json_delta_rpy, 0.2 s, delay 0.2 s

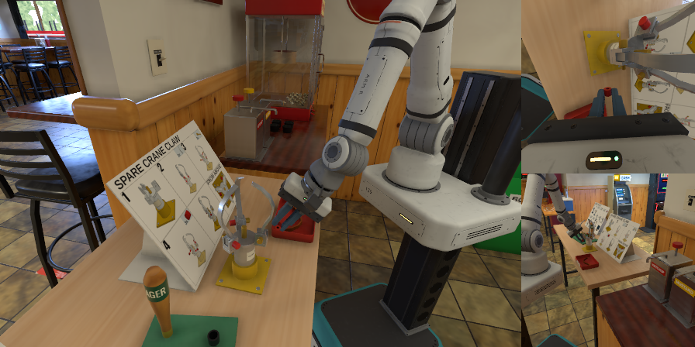R 532 79 1016, 45 -30 -84, 71 -46 54, 13. Base. Camera 751 558 1423, -29 -84 -46, -95 32 1

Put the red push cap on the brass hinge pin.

{"arm": {"position": {"x": 9.4, "y": -0.5, "z": 2.6}, "rotation": {"roll": -4.1, "pitch": -5.6, "yaw": 0.5}, "grip": 0.00}}
